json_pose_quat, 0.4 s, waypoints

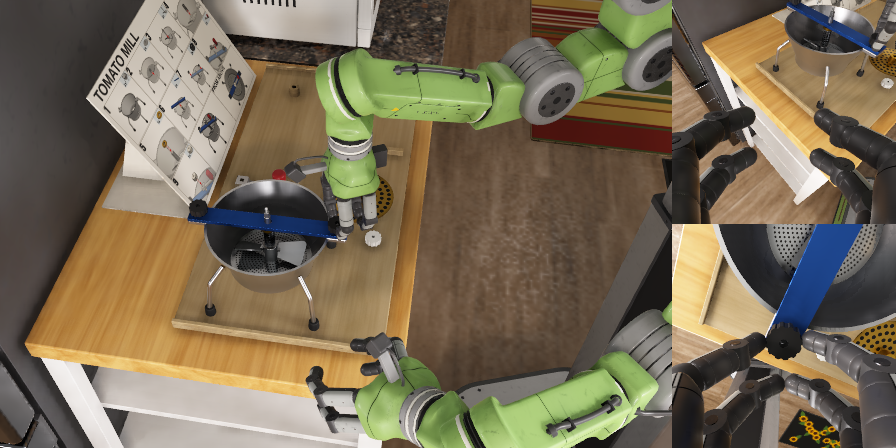R 473 -111 175, 0 0 -100, 11 -99 0, 26, tips 18 -21 147, 18 21 147, -18 8 143, -18 -7 143. L 535 168 222, 38 -72 -58, -88 -47 0, 44, tips 18 30 146, 18 -30 146, -18 -30 146, -18 30 146. Base. Camera 629 595 1003, -12 -64 -76, -98 19 0
{"right": {"position": [0.473, -0.111, 0.175], "rotation": [0.001, -0.998, -0.057, 0.001], "gripper": 0.026, "thumb": [0.018, -0.021, 0.147], "index": [0.018, 0.021, 0.147], "middle": [-0.018, 0.008, 0.143], "ring": [-0.018, -0.007, 0.143]}, "left": {"position": [0.535, 0.168, 0.222], "rotation": [0.236, 0.760, -0.459, 0.396], "gripper": 0.044, "thumb": [0.018, 0.030, 0.146], "index": [0.018, -0.030, 0.146], "middle": [-0.018, -0.030, 0.146], "ring": [-0.018, 0.030, 0.146]}, "base": [0.000, 0.000, 0.000]}

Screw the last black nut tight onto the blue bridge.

{"right": {"position": [0.477, -0.119, 0.174], "rotation": [0.000, -0.945, -0.328, 0.002], "gripper": 0.039, "thumb": [0.018, -0.026, 0.147], "index": [0.018, 0.029, 0.147], "middle": [-0.018, 0.023, 0.146], "ring": [-0.018, -0.024, 0.146]}, "left": {"position": [0.535, 0.167, 0.222], "rotation": [0.237, 0.761, -0.458, 0.394], "gripper": 0.046, "thumb": [0.018, 0.031, 0.146], "index": [0.018, -0.030, 0.147], "middle": [-0.018, -0.030, 0.147], "ring": [-0.018, 0.030, 0.147]}}
